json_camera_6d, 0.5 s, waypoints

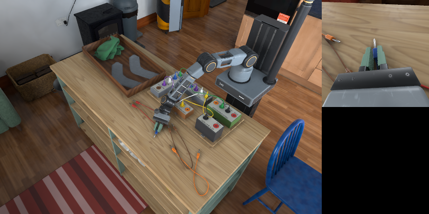R -22 140 1418, -36 92 -16, -91 -31 26, 13. Base. Camera 1171, 1 -67 -74
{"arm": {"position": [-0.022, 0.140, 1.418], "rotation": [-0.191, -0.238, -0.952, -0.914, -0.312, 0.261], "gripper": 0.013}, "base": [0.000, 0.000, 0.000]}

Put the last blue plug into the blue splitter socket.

{"arm": {"position": [-0.018, 0.098, 1.381], "rotation": [-0.145, -0.223, -0.964, -0.925, -0.314, 0.212], "gripper": 0.000}, "base": [0.000, 0.000, 0.000]}
